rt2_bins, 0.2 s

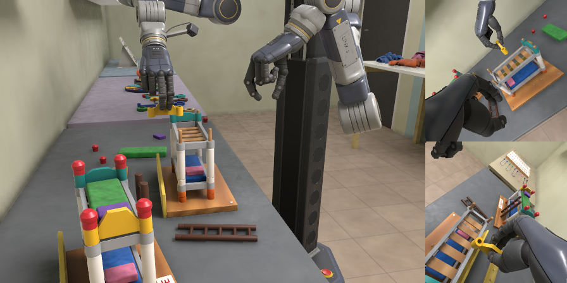R 507 22 230, 0 -1 -100, 50 86 -1, 3, tips 15 38 124, 23 56 125, 6 55 125, -10 42 56, -22 42 51. L 364 219 262, 0 0 -100, -81 59 0, 25, tips 15 -27 124, 23 -67 126, 7 -67 125, -10 -40 66, -21 -39 59. Base. Camera 1021 748 426, -64 -70 -32, -73 68 -1

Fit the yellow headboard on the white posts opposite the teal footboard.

0 129 165 132 127 129 126 254 128 128 128 128 128 128 128 128 128 128 128 128 128 128 128 128 128 128 128 128 128 188 128 128 128 128 128 128 128 128 128 128 128 128 128 128 128 128 128 128
